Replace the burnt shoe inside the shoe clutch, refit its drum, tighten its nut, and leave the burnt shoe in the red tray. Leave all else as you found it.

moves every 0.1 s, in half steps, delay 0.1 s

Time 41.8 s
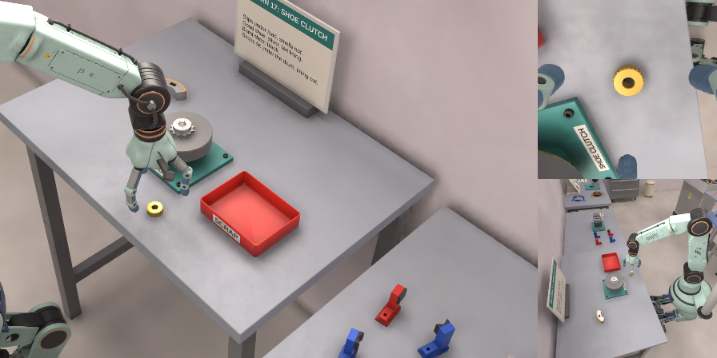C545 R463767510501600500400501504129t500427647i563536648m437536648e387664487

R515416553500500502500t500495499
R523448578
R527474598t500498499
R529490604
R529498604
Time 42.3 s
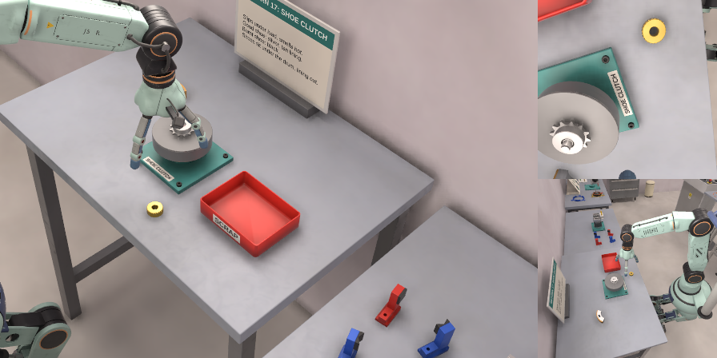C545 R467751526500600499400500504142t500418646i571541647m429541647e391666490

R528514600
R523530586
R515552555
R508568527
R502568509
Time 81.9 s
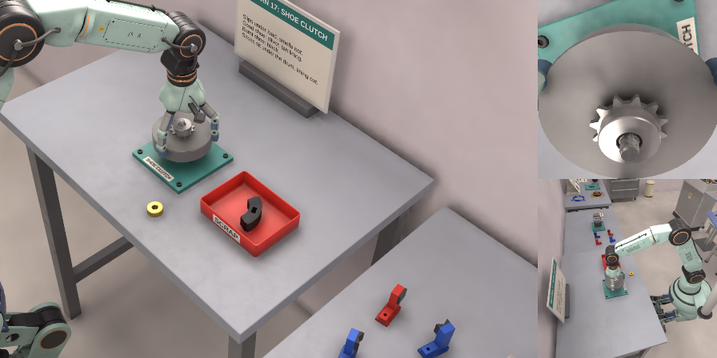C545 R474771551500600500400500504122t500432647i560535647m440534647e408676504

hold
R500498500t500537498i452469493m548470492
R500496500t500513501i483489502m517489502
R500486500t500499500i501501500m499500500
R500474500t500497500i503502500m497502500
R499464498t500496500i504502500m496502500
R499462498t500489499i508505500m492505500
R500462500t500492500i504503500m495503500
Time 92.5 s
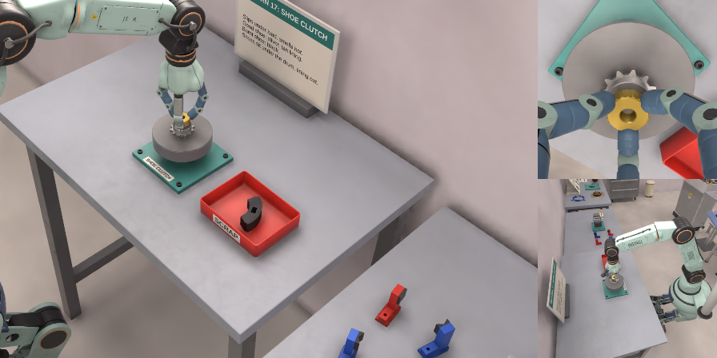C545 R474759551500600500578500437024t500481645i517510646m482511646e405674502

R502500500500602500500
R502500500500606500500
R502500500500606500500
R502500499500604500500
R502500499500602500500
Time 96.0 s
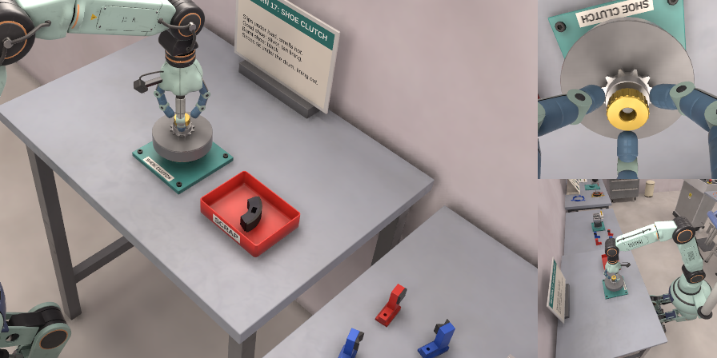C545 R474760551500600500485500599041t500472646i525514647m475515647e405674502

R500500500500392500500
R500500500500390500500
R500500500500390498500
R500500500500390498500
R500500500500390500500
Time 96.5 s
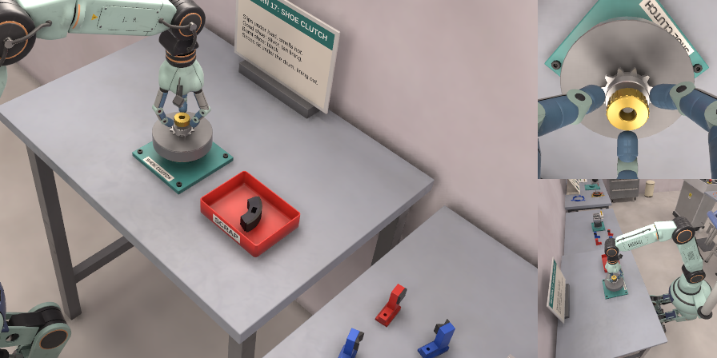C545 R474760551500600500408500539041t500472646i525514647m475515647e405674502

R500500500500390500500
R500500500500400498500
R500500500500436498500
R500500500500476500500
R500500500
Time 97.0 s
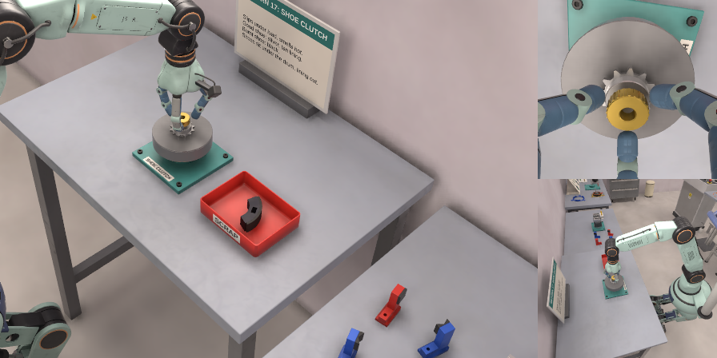C545 R474760551501600500408500460041t500472646i525514647m475515647e405674502

hold
Rt500504500i495498500m504497500
R500500500500502500500
R500500500500506500500t500504500i495498500m505497500
R500500500500506500500t500504501i496497500m505497500
R500500500500506500500t500504501i496497500m505498500
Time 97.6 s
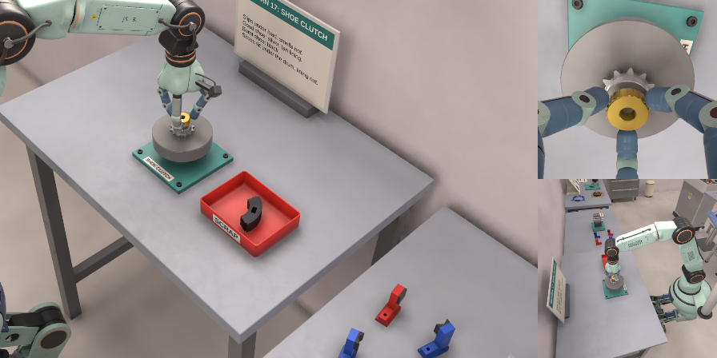C545 R474760551500600500408500462033t500476646i521512647m479512647e405674502

R500500500500506500500t500505500i500499500m502499500
R500500500500512500500t500508497i489494495m511494495
R500500500500548500500t500523487i470483480m529483480
R500500500500588502500t500535475i457476461m542475461
R500500500500606502500t500538472i455475455m544474455
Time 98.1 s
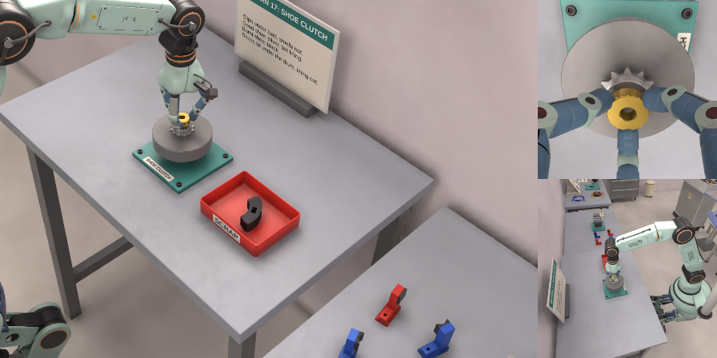C545 R474760551500600500402500480026t500479647i519510647m482511646e405674502

R498498500500608500500m543474456
R498498500500610500500t500536474
R498498500500610500500
R498498500500610500500
R498498501500610502500
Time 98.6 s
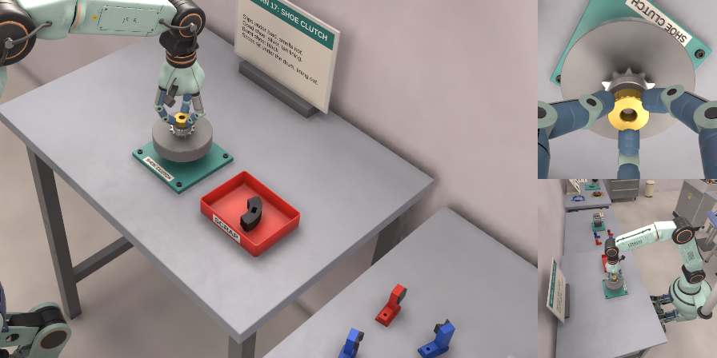C545 R474760551500600500432500573024t500481645i518510646m483511646e405674502

R498498501500610502500
R498498501500610500500
R500498502500610500500
R500498502500608502500
R500498502500610502500
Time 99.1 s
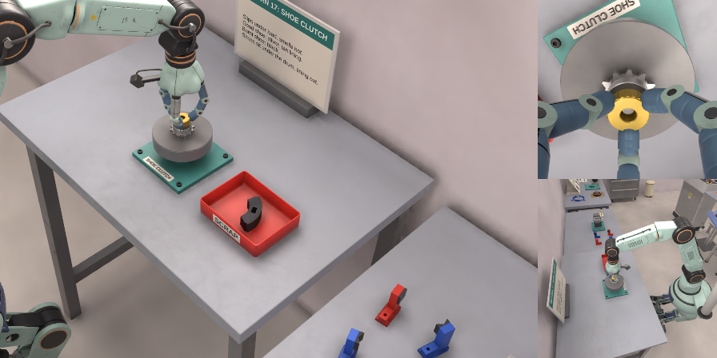C545 R474760550500600500528500596024t500481646i518510646m483511646e405674502

R500498502500610500500i455477456m542473457
R500498502500608500500
R500498502500612500500
R500498500500610500500
R500498500500610500500
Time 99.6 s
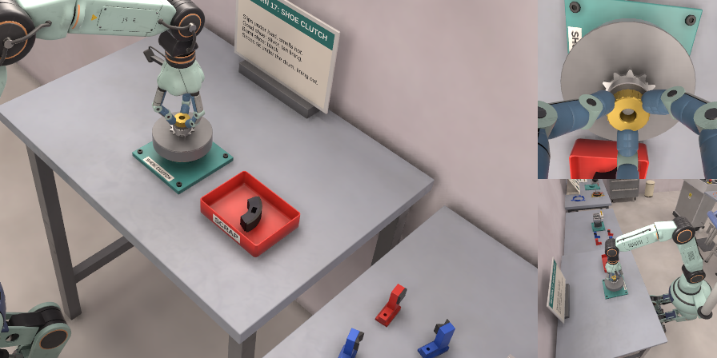C545 R474760551500600500597500526024t500481646i517511646m482510646e405674502

R502498500500610502500
R500498500500610502500
R500498498500612500500
R500498498500612500500
R500498498500612500500
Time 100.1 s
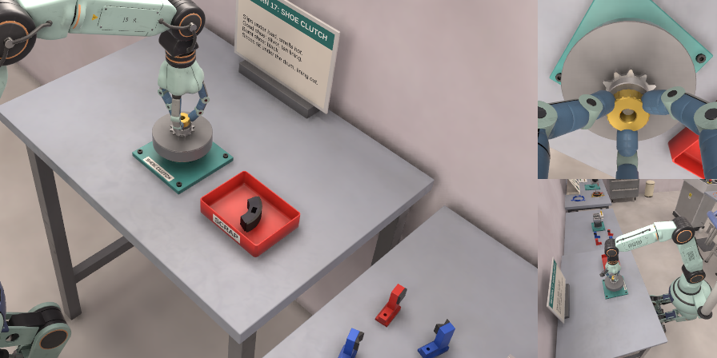C545 R474760551500600500571500430024t500481646i517511646m482510646e405674502

R500498498500610500500
R500498498500608500500
R499498498500610502500
R499498498500610502500
R499498498500602500500
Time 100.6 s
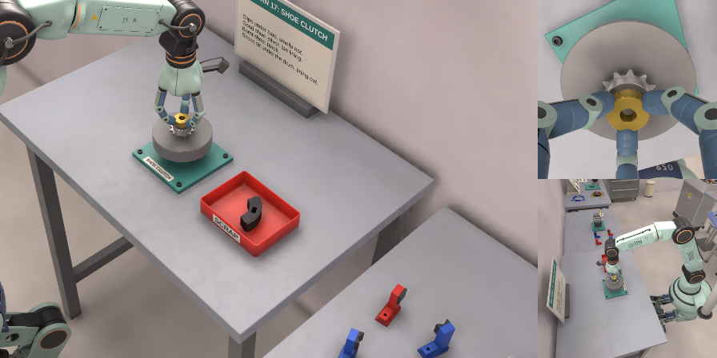C545 R474760551500600500475500403024t500480646i517511646m482510646e405674502

R499498498500566500500
hold
hold
R498498500500500500500
hold
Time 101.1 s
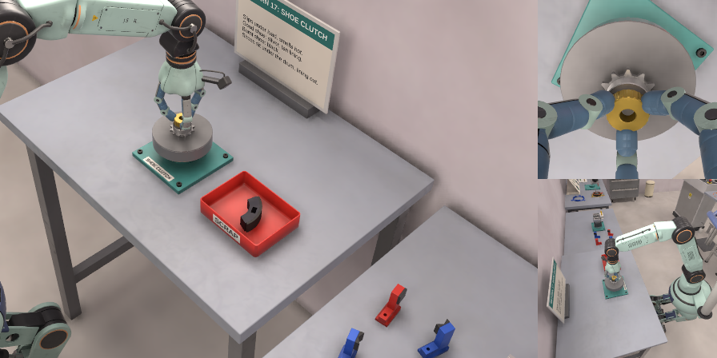C545 R474760551500600500432500426024t500480646i517511646m482510646e405674502

hold
R498498500500496500500t500529482i464479471m537479471
R498498500500494500500t500511495i486492493m515492493
R498498500500492500500t500499500i501500500m499500500
R498498500500482500500t500497500i502502500m498501500
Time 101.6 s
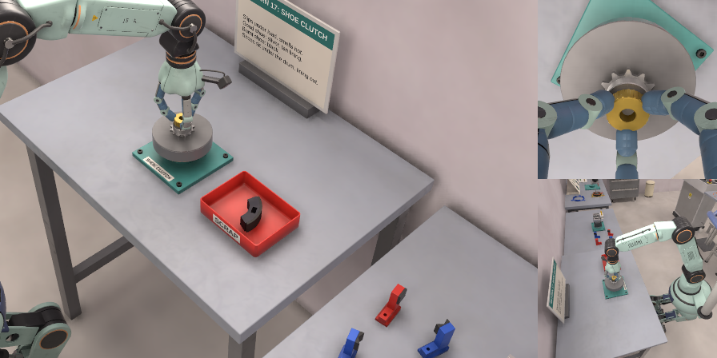C545 R474760551500600500434500425025t500480646i517511646m482510646e405674502

R498498500500446500500t500496500i504503500m496502500
R500500500500410498500t500494500i505503500m495504500
R500500500500394498500t500494500i505502500
R500500500500392500500t500497500i503501500
R500500500500392500500m499501500
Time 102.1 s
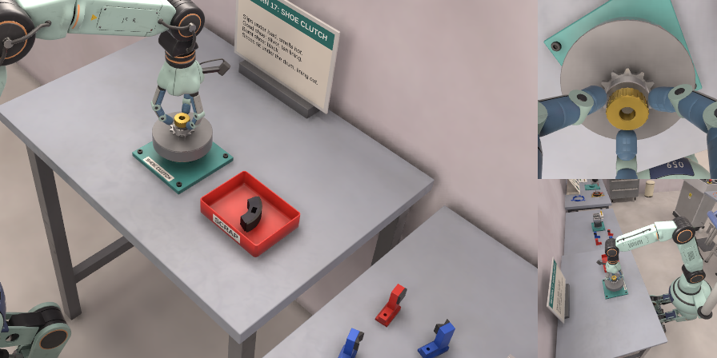C545 R474760551500600500488500401039t500472646i523515646m476513647e405674502

R500500500500388500500i501499500
R500500500500390500500
R500500500502388500500
R500500500502392499500
R500500500500390498500
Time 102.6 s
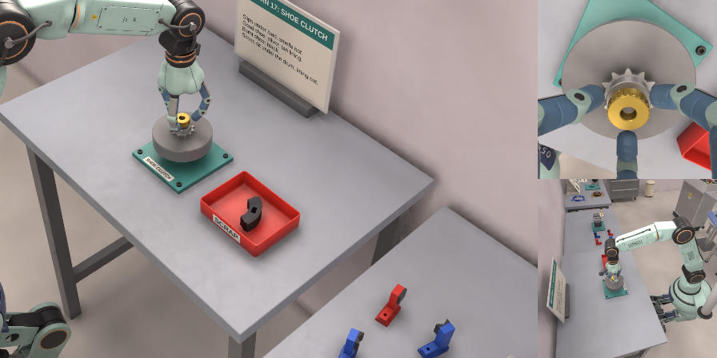C545 R474760551500600500579500438041t500471646i525514646m475514647e405674502

R500500500500390500500
R502500500500390500500
R502500500500390500500
R500500500500392500500
R498500500500390500500
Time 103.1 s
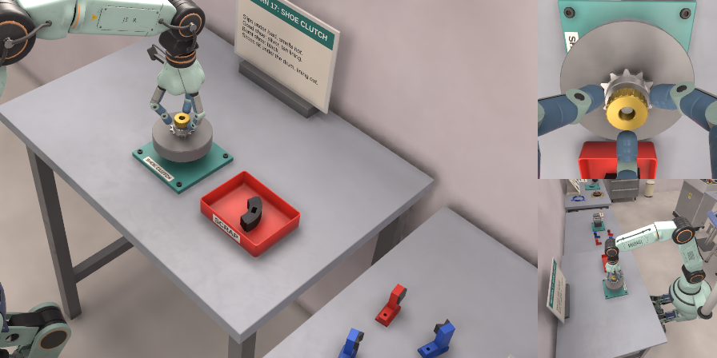C545 R474760551500600500593500536041t500471646i525514646m475514647e405674502

R500500500500390498500
R500500500500390498500
R500500500500390500500
R500500500500392500500
R500500500500390500500
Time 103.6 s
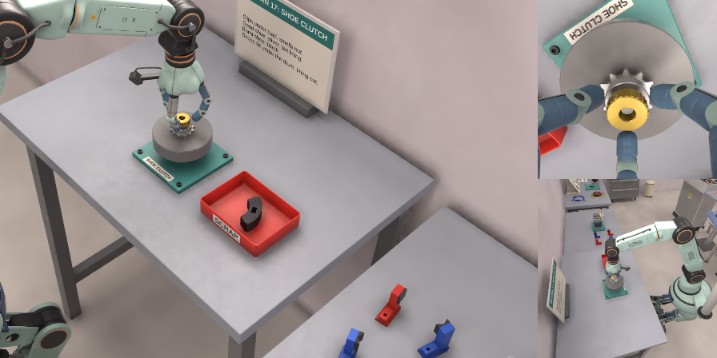C545 R474760551500600500517500599041t500471646i525514646m475514647e405674502

R500500500500390500500
R500500500500390500500
R500500500500388498500
R500500500500392498500
R500500500500390500500
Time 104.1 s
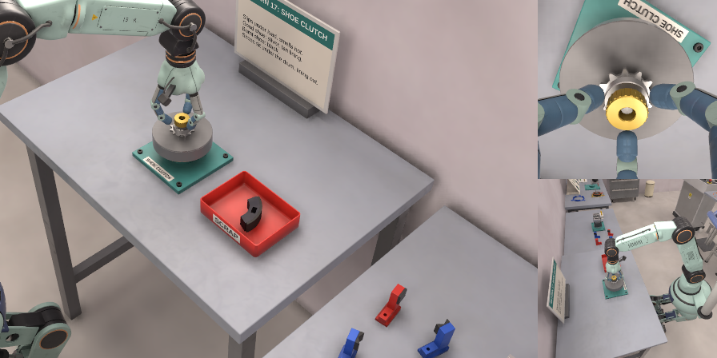C545 R474760551500600500424500565041t500471646i525514646m475514647e405674502

R500500500500390500500
R500500500502388500500
R500500500502398499500
R500500500500438498500
hold
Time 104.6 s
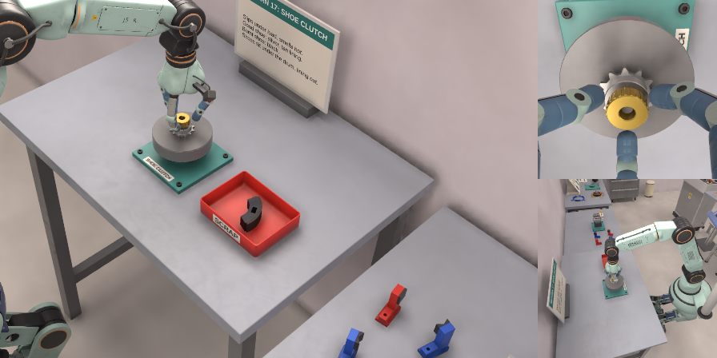C545 R474760551500600501405500469041t500471646i525514646m475514647e405674502

hold
R500500500500500500500
hold
Rt500504500i496498500m505498500
R500500500500502500500
R500500500500504500500t500504500i496498500m505498500
R500500500500506500500t500504500i496498500m504497500
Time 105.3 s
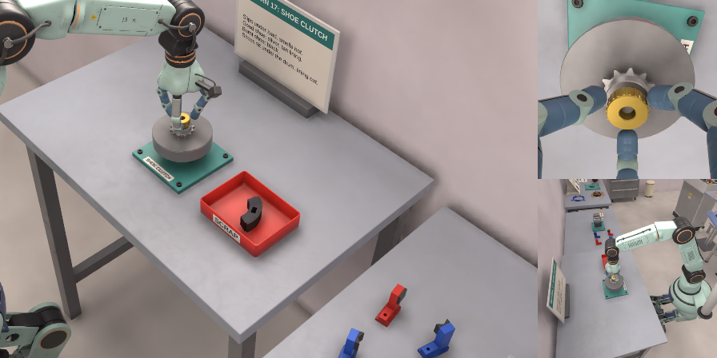C545 R474760551500600500408500461036t500474646i523513646m478513647e405674502

R500500500500506500500t500504500i496498500m504497500
R500500500500506500500t500504500i496498500m504497500
R500500500500512500500t500507497i490495495m510494495
R500502500500548502500t500522488i472484481m529483480
R500502500500588502500t500535476i459477462m541476461
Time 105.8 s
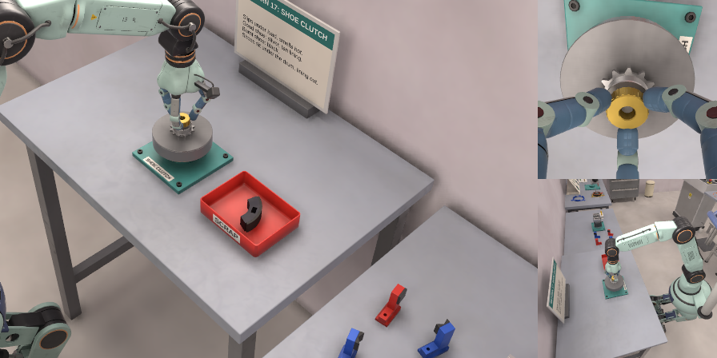C545 R474760551500600500405500467028t500478647i520511647m482511647e405674502

R500500498500608500500t500537473i456476457m543475456
R500498498498610500500t500536474i457476458m542474457
R498498500500610502500t500535475
R498498500500608502500
R498498500500610500500
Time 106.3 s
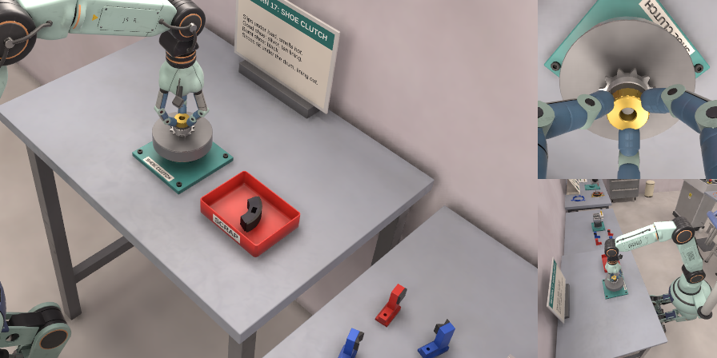C545 R474760551500600500418500557024t500480645i519509645m484511645e405674502

R498498500498612500500
R498498500500610502500
R498498500500610502500
R498498500500610502500i456477458
R498498500500610500500
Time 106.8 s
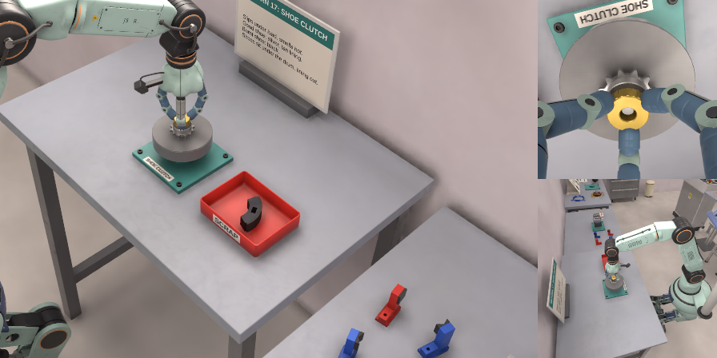C545 R474760551500600500507500600024t500480645i519510645m484511645e405674502

R498498500500610500500
R498498500500612502500
R500498502500610502500
R500498502500610502500
R500498500500610500500
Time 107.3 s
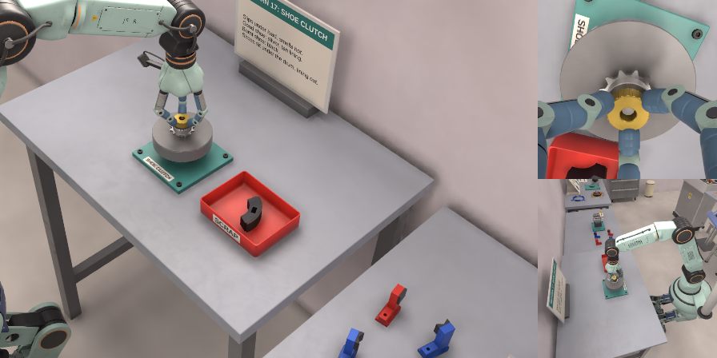C545 R474760550500600500589500545024t500480645i518510645m484511645e405674502

R500498500500610500500
R500498500500612502500
R500498500500612502500
R500498500500610500500
R500498500500608500500
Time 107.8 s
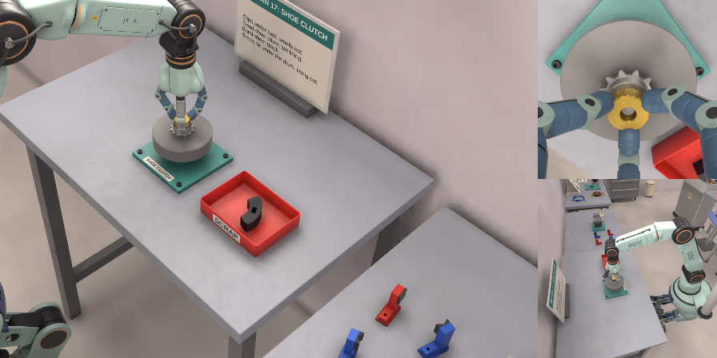C545 R474760550500600500584500445024t500480645i518510645m484511645e405674502

R500498500500608500500t500535476i456477458m541473457
R500498500500612500500
R500498498500612500500
R500498498500612502500
R500498498500610502500
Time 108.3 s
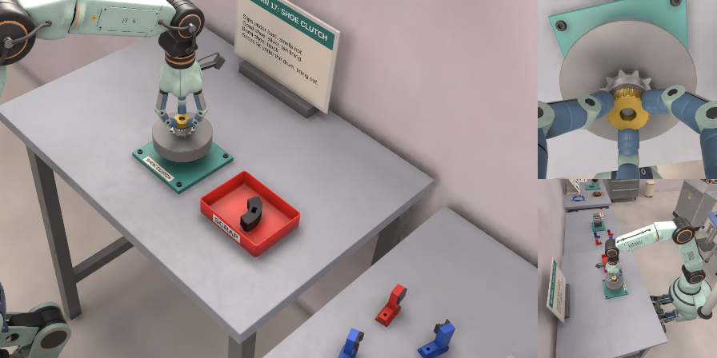C545 R474761551500600500496500400024t500480645i518510645m483511645e405674502

R500498498500604500500
R500498498500566500500
hold
hold
hold
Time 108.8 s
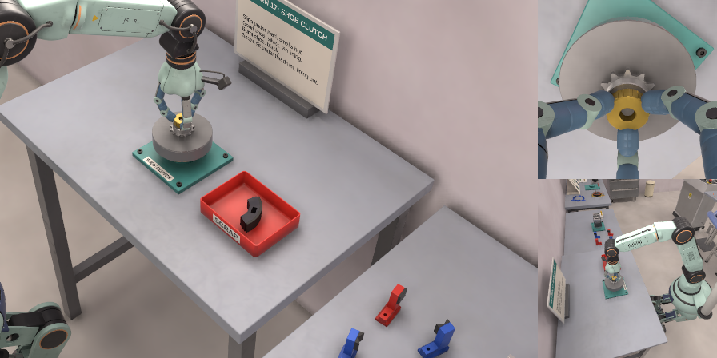C545 R474761551500600500432500426024t500480645i518510645m483510646e406674502

R500498498500496500500t500519490i474486484m525484483
R500498498500494500500t500501500i499500500m501500500
R500498500500490498500t500498500i502501500m499501500
R500498500500482498500t500496500i503502500m498502500
R498500500500446500500i503501499m498501499
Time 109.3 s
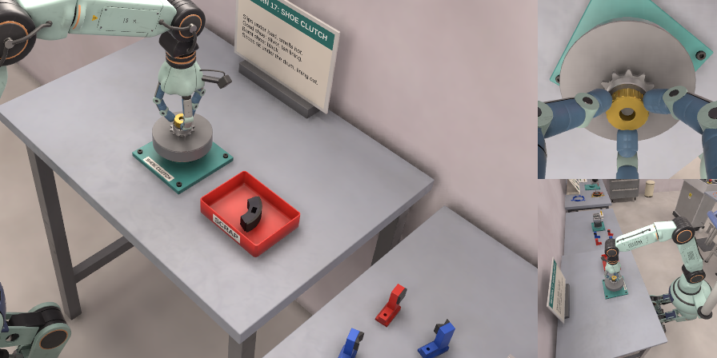C545 R474760551500600500437500423030t500477645i520512646m480511646e405674502

R500500500500410500500
R500500500500394500500i501500500m499501500
R500500500500388500500i502501501m497502501
R500500500500390500500t500498501i502501501
R500500500502392500500i502501501
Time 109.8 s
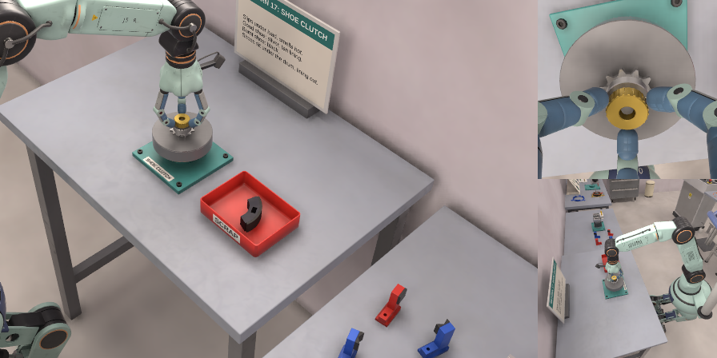C545 R474760551500600500519500402035t500475645i522513646m478513646e405674502

R500500500502392500500t500497501i502501501m498501500
R500500500500390498500
R500500500500390498500
R500500500500388500500
R500500500500388500500
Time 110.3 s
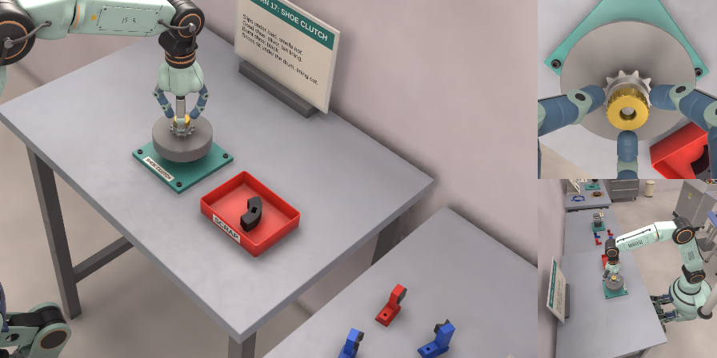C545 R474760551500600500594500465040t500472646i524514647m475514646e405674502

R500500500500390500500
R500500500500392500500
R500500500502392500500
R500500500502390500500
R500500500500392500500
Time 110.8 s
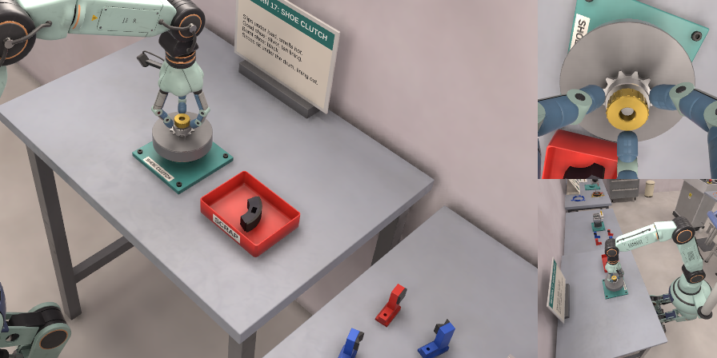C545 R474760551500600500577500563041t500472646i524514647m475514646e405674502

R500500500500392498500
R500500500500388498500
R500500500500390500500
R500500500500392500500
R500500500500390498500
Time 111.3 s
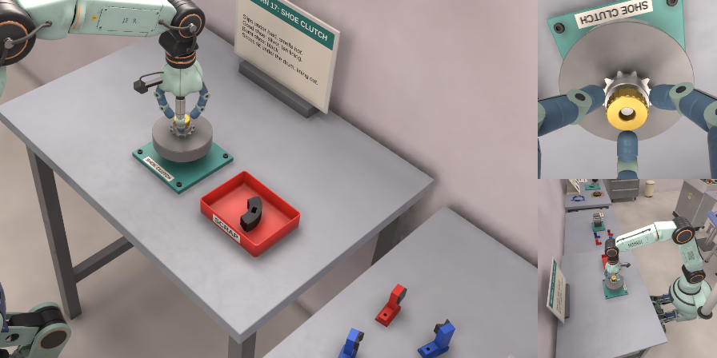C545 R474760551500600500485500599041t500472646i524514647m475514646e405674502

R500500500500392498500
R500500500500390500500
R500500500500390500500
R500500500500388498500
R500500500500392498500
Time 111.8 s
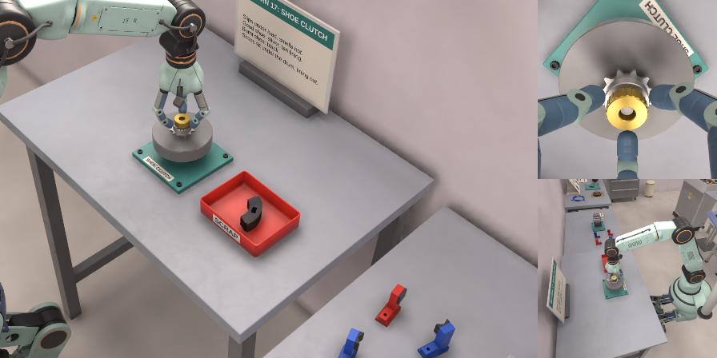C545 R474760551500600500408500538041t500472646i524514647m475514646e405674502

R500500500500390500500
R500500500500396500500
R500500500500436500500
R500500500500478500500
hold
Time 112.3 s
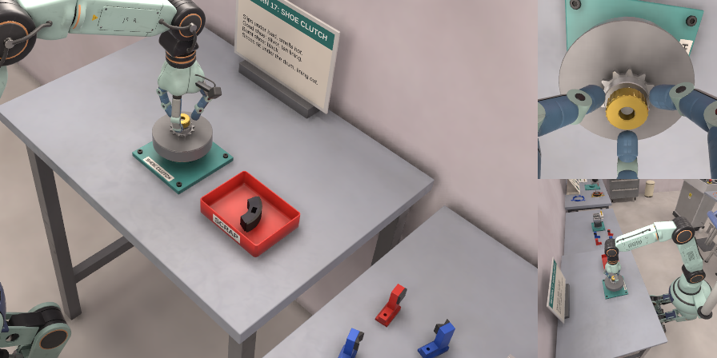C545 R474760551500600500408500461041t500472646i524514647m475514646e405674502

hold
Rt500504500i495497500m504498500
R500500500500504500500
R500500500500506500500t500504500m504498500
R500500500500506500500t500504500i495497500m504497500
R500500500500506500500t500504500i495497499m504497500
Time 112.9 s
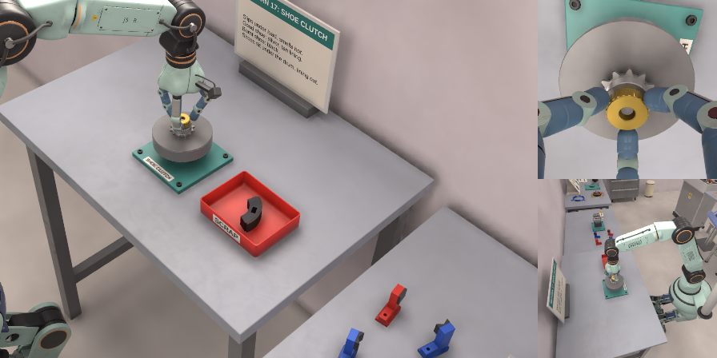C545 R474760551500600500407500464031t500476646i520511647m479512647e406674502

R500500500500512500500t500504500i499500499m504497500
R500500500500548500500t500507497i489494494m510494495
R500502500500588500500t500522488i470483480m528484481
R500500500500606500500t500534478i458476464m539477465
R500500500500612500500t500537473i455475455m543474457
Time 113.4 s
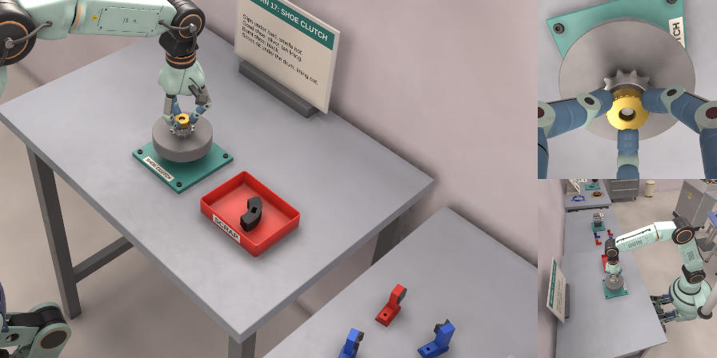C545 R474760551500600500400500509026t500479646i518510646m482511646e405674502

R500498500500610500500i456475456
R500498500500610502500t500536474
R500498500500608502500
R500498500500610500500
R498498500500612500500
